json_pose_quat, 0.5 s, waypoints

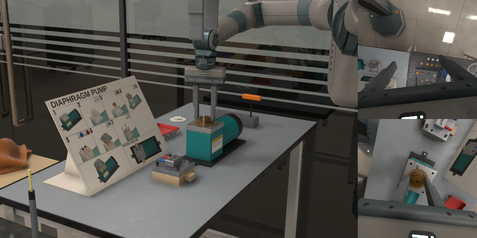R 509 -242 152, -1 0 -100, 100 -3 -1, 44. L 378 460 533, 0 0 -100, 0 100 0, 128. Base. Camera 205 1347 640, 23 -93 -30, -97 -24 0
{"right": {"position": [0.509, -0.242, 0.152], "rotation": [0.002, -0.718, -0.696, 0.002], "gripper": 0.044}, "left": {"position": [0.378, 0.460, 0.533], "rotation": [0.001, 0.000, -1.000, 0.001], "gripper": 0.128}, "base": [0.000, 0.000, 0.000]}

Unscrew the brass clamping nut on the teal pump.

{"right": {"position": [0.509, -0.242, 0.149], "rotation": [0.000, -0.718, -0.696, -0.001], "gripper": 0.004}, "left": {"position": [0.377, 0.460, 0.533]}}
